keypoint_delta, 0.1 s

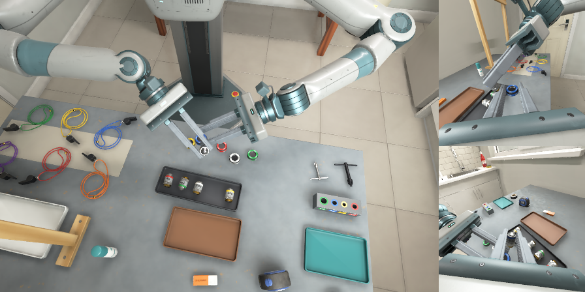R -48 559 263, 62 54 -57, -77 26 -59, 23. L -52 590 317, -91 32 -25, -27 -1 96, 34. Camera 703, -1 90 44, 100 1 0

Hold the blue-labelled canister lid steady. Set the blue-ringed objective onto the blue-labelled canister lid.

R484506516519467502533461498 L500500500502500494500500503
